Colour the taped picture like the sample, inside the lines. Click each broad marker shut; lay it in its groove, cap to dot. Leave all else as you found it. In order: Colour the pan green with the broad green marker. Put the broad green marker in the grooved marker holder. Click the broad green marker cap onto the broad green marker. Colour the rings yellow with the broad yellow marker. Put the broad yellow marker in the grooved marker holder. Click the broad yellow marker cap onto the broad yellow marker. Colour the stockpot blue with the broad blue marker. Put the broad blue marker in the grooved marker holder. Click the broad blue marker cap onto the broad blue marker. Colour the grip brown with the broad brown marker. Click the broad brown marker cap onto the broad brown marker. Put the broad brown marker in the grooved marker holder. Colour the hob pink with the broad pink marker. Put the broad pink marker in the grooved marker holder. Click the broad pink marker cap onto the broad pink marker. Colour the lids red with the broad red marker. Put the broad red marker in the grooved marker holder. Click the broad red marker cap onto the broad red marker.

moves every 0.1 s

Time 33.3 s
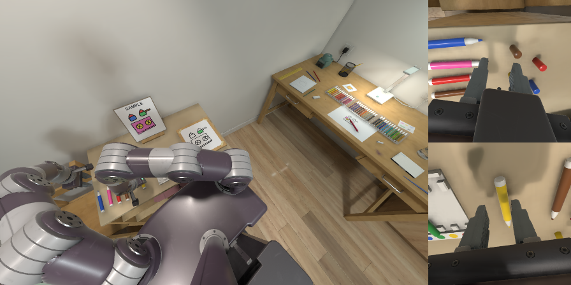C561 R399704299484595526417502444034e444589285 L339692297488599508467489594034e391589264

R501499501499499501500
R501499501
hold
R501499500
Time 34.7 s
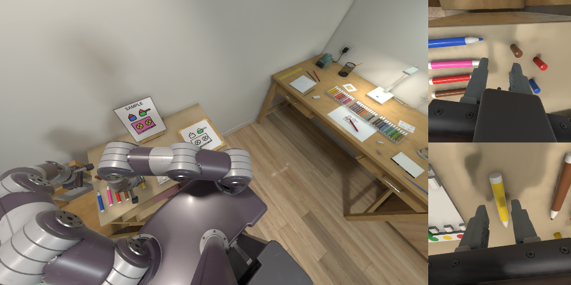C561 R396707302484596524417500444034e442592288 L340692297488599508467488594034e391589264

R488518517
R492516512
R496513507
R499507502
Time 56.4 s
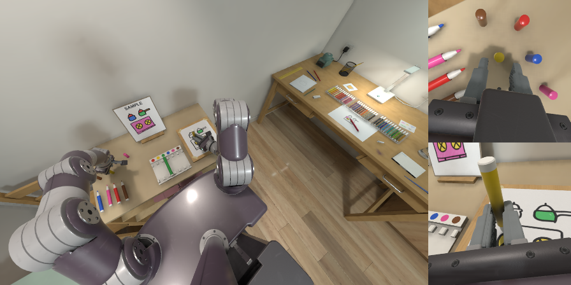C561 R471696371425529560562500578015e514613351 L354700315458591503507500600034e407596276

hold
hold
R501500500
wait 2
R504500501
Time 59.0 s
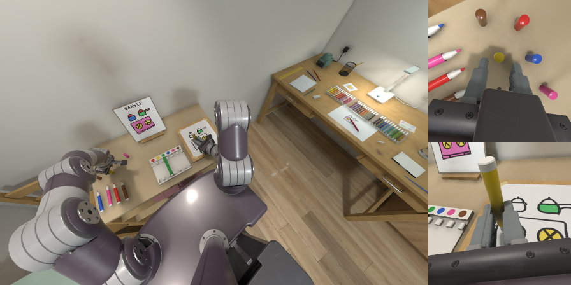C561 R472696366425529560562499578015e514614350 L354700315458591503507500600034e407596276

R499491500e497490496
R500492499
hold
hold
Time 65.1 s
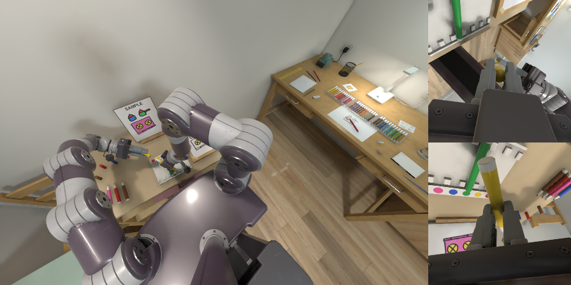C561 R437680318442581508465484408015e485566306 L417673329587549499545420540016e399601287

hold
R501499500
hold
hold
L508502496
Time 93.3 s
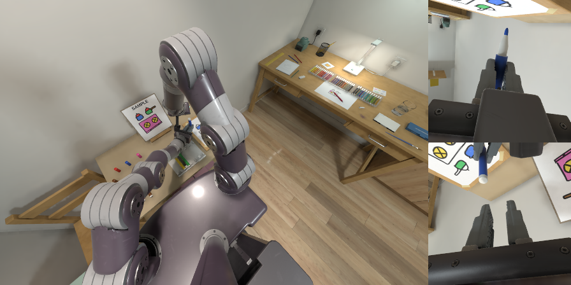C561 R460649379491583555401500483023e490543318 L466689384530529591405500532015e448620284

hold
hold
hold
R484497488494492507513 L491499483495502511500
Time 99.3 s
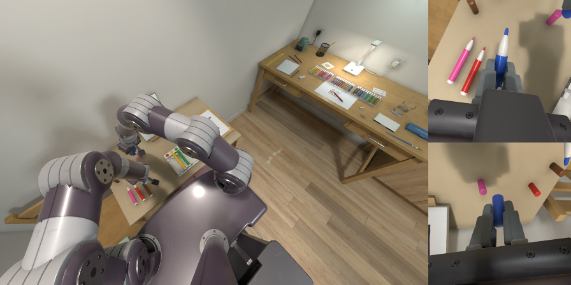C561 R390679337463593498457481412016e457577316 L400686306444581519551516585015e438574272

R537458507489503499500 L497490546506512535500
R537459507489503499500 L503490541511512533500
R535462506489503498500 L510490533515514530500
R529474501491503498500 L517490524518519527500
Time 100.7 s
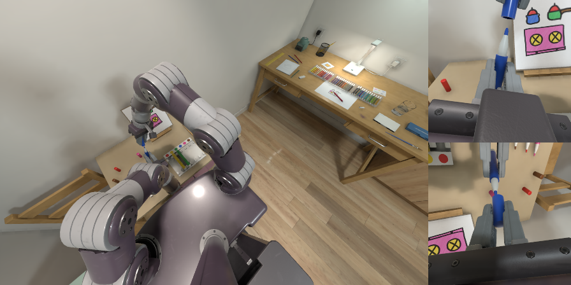C561 R411658340464591481450464421016e474560320 L412679330430502571569530566015e452610280

L499499498
hold
hold
hold
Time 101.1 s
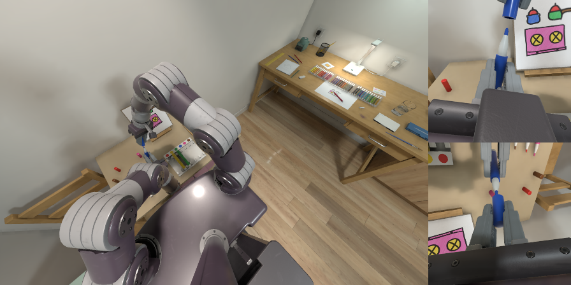C561 R411658340464591481450464421016e474560320 L412679329430502571569530566015e452610279

R498506498
R497512498501500500500
R498513496
R500511495
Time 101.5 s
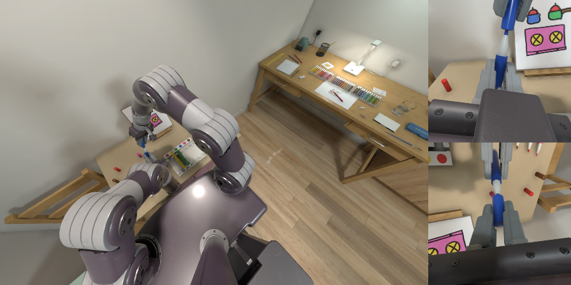C561 R410663339464591481450464421016e472562320 L412679329430502571569530566015e452610279

R501506495 L501499499
R501501497
hold
hold
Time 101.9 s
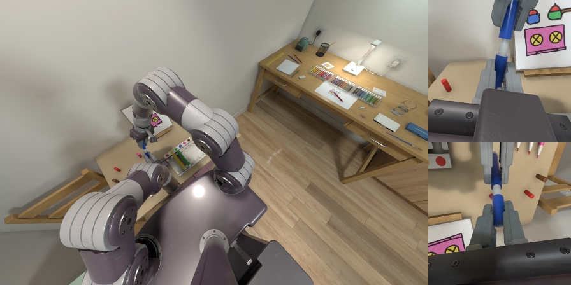C561 R410664338464591481450464421016e472563320 L412679329430502571569530566015e452610280

R500505497
R500512494
R501513493
R501511494
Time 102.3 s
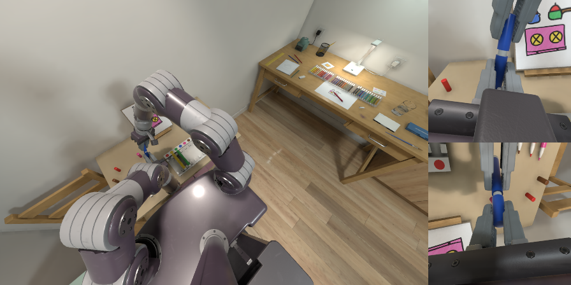C561 R410669336464591481450464421016e470565320 L412679329430502571569530566015e452610279

R501509494
R501509494
R501511493 L501496500501501501500
R501512493 L501495502
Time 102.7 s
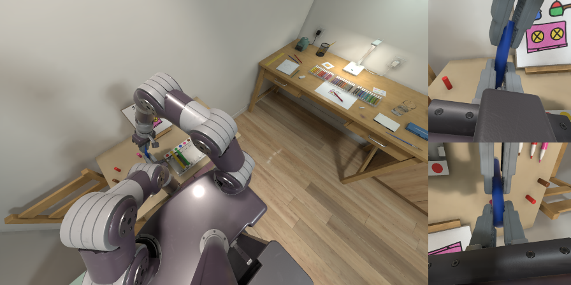C561 R410671335463591481450464421016e469567320 L411681329430503571569531566015e452610279

R501511494
R502510495
hold
hold
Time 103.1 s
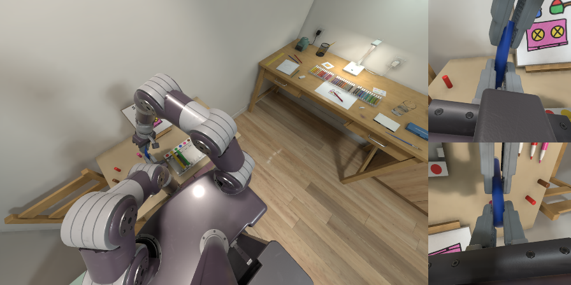C561 R410672335463591481451464421016e469567320 L412681328430504571569531566015e452610279

R502503498
R502498500
R501495501
R501494501
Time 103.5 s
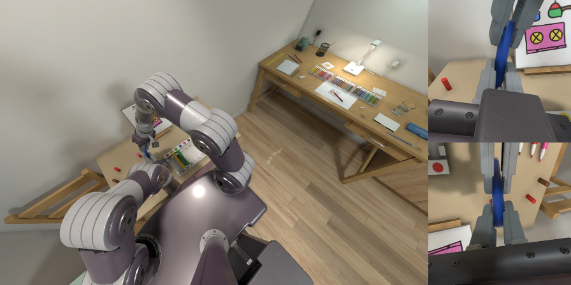C561 R410670336463591482450464421016e470566320 L412680329430503572569530566015e452610279

R501495501
hold
hold
R501498499500500499518
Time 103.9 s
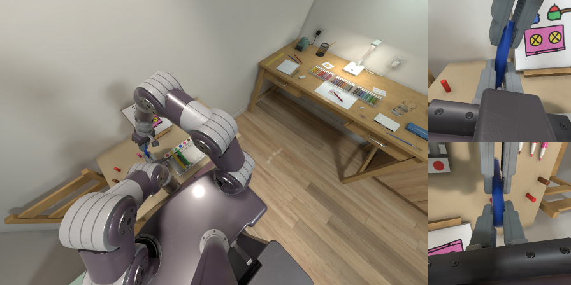C561 R410669336463591482450464421016e470566320 L412679330430502572569530566015e452610279

hold
hold
hold
R501498499 L500501498
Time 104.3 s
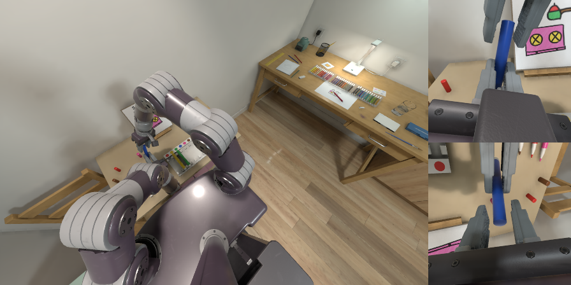C561 R410669336464592482450465421034e470565320 L412679330431502572569530566015e452610280

R503491500 L501508495
R506484502 L502516492499499499500
R507480503 L506517494493495497500
R507479503 L511513498486490494500
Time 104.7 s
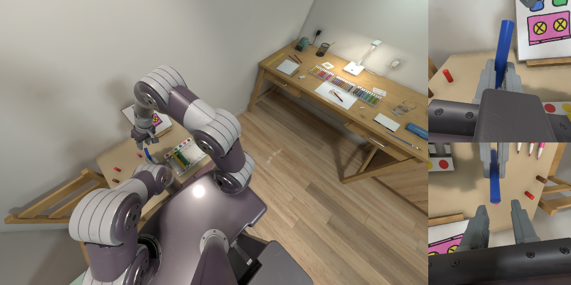C561 R412662337464592482450465421034e473561319 L413686327427508568566533567015e454613280

R504480501 L518508503480484492500
R500480498 L523505505475480491500
R494479495 L529505508474480488500
R490479494 L534506510475481484500
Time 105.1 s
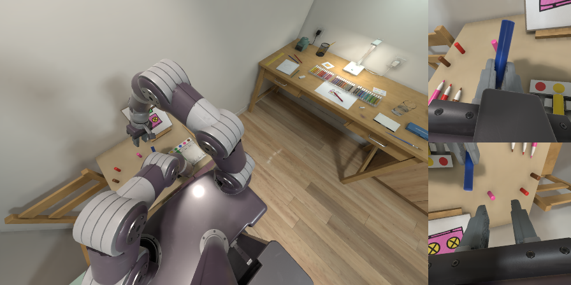C561 R411654337464592482450465421034e475557317 L423689330416538537553549569015e464603284

R492486495 L538510512476485479500
L540514513479489473500
L540515514482493469500
L540515515486496467500
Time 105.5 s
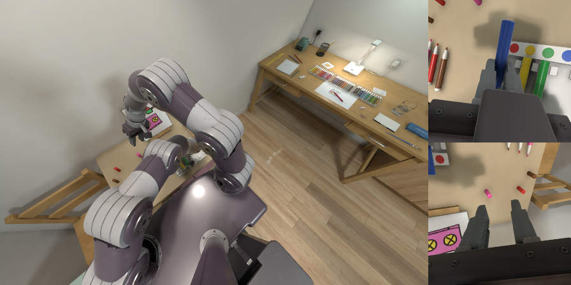C561 R410651336464592482450465421034e476555316 L438694335431571511560548564015e467595291

L541517517496499466500
L542518519506500467500
L538517518512500471500
L532514515514500476500
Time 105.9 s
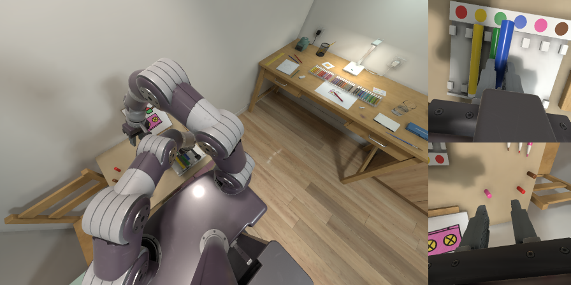C561 R410652336464592482450465421034e476555316 L457703343473595516575510566015e464593293

L518508508510500486500
L506502502
hold
hold
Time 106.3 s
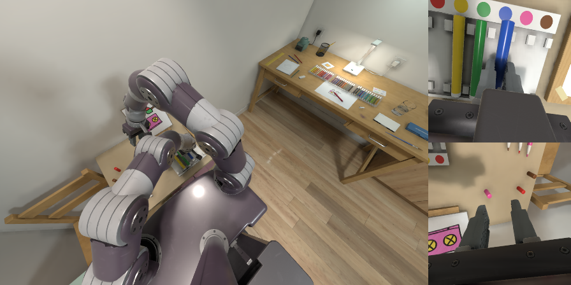C561 R410652336464592482450465421034e476555316 L460705345481596521575500566015e463593293

Re500499500 L500509498e499510499
Re499499500 L500517497500499499500e499517500
L501517498
L500513499
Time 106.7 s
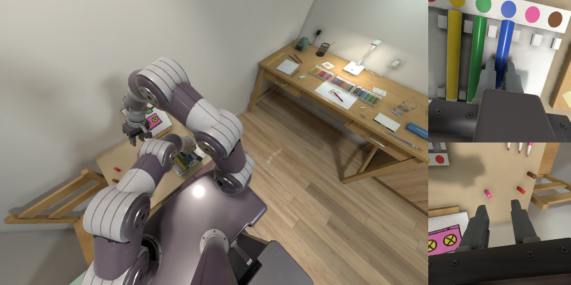C561 R410652336464592482450465421034e476555316 L460711344481596521574500567015e463598293

L500511499
L500509499
L501505498
R500499499
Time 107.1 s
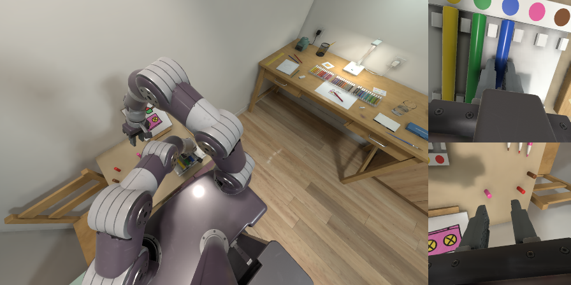C561 R410651336464592482450465421034e476555316 L460714344481596521574500567015e463601293

L500500499
hold
L500500499500500500510
L500500499500500500508
L499498499
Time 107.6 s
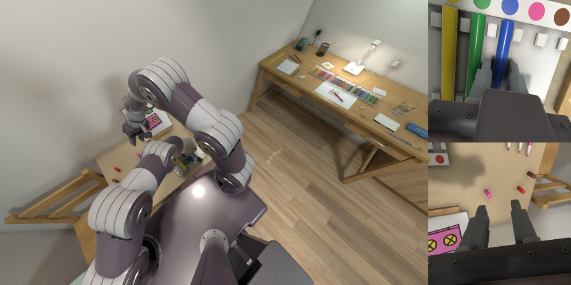C561 R410651336464592482450465421034e475555316 L460714344481596521574500567024e463601293

L500489499
L498478498
L487475493500496500500
R502500500500500499500 L474478488500491501500
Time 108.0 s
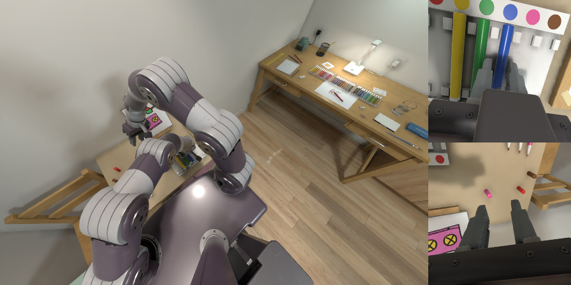C561 R410651336464592482450465421034e475555316 L459708344481596521574500567023e461594292

R510503513500502495500 L460484484500487502500
R520506527500504491500 L450489480501483502512
R530509534500506489500 L446493478501481502500
R537511535501508489500e502502510 L445494477501481502500e473495488
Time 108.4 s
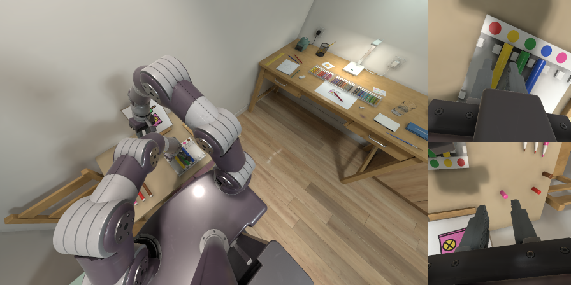C561 R418654346474595483442470424034e476557321 L439702336474595517555500583023e452588288

R542511531502512489500e508499514 L446494476501480503500e473497487
R546512522503515489500 L447494476501480503500e474498489
R547515504507519489500 L446495475501479503500
R543519486510520489500 L446496475501479503500
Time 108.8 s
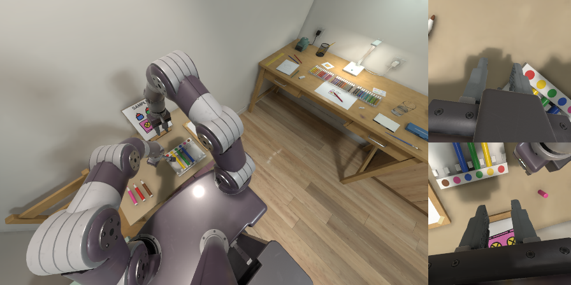C561 R437661355486599492423484438034e481556324 L416701326467594510529500596035e440587283

R529520470510516491500 L445496475501479504500
R514521459510511493500 L445497475500479503500
R502520454509505496500 L445499475499479503500
R493519454508501499500 L445500475499479503500
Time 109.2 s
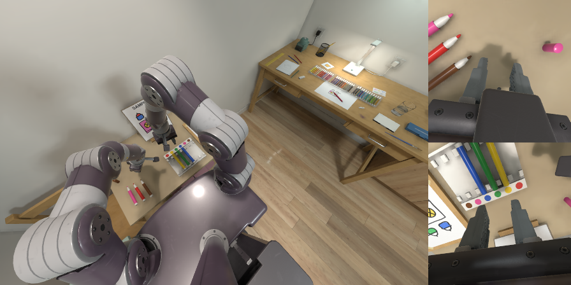C561 R444670340495600508413500451034e478554314 L393700316463593499498500600035e428588281

R488519455507499500500e489505484 L446500477499479503500e471511494
R485519455506497502500 L447500477499479503500
R482520456504495503500 L452500479500482503500
R479520457503494504500 L460500482500485503500
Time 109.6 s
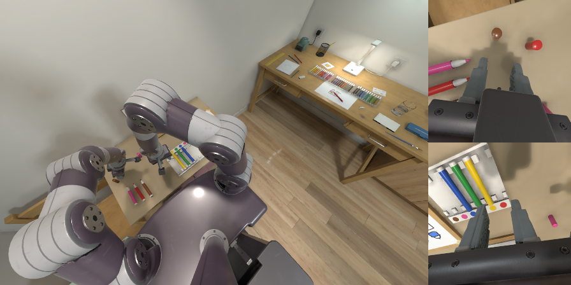C561 R438677323493598517415503448034e472559302 L373700308462592488472501596035e415591278

R476521459502494504500 L477500489500491502500
R474522460501493504500
R474523463501493504500 L499499500
R473525464501493504500
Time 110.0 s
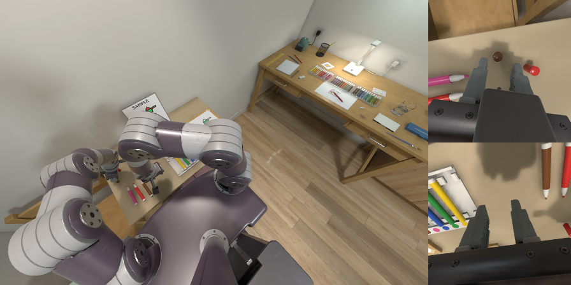C561 R426688304486597519421501439034e466570291 L365700304462591484462500592035e412593278

R471527466501494503500 L501499500500500501500
R471528468502494503500 L501499500
R473526473502495502500
R479521478501496502500
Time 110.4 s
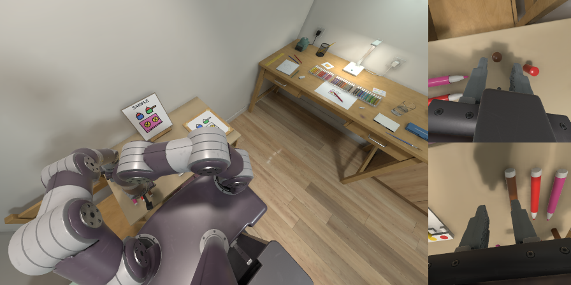C561 R414700290481596521426500432034e459584281 L365700304461591484462500592035e412593278

R488512487
R496503497500499501500
hold
hold
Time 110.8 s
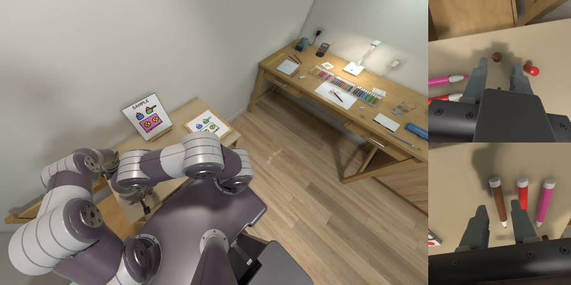C561 R410703287480596521428500431034e457588279 L365700304461591484462500592035e412593278

hold
hold
L502499500
L502498501
hold
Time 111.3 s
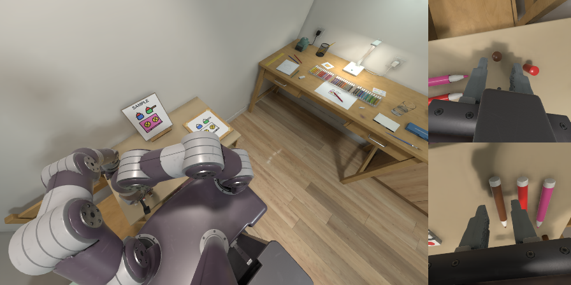C561 R410703287480596521428500431034e457588279 L365700305461591484462500592035e412593278

hold
hold
R494507509 L497510497
R487515516 L493519493
R484519518500501500500 L492521493
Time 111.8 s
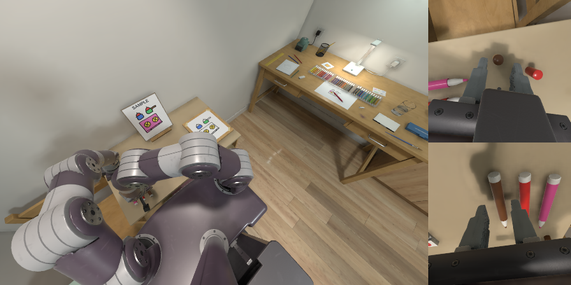C561 R407706291480596521428500431034e455592282 L363704303461591484462500592035e410596279

R486518515 L493518495
R491515510 L495515496
R496513506 L496512497
R499507503 L498506498
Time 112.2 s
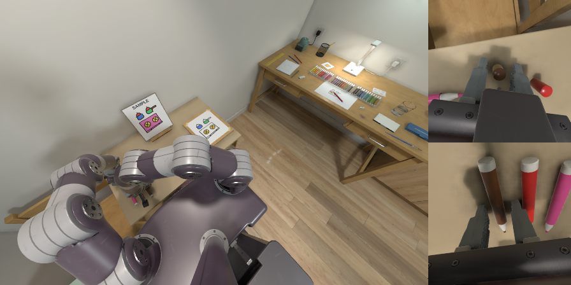C561 R403713295481596521427500431034e452599284 L361711301461591484462500592035e408603278

R500502501
hold
R501499500500500501466 L501499500500500500464
hold
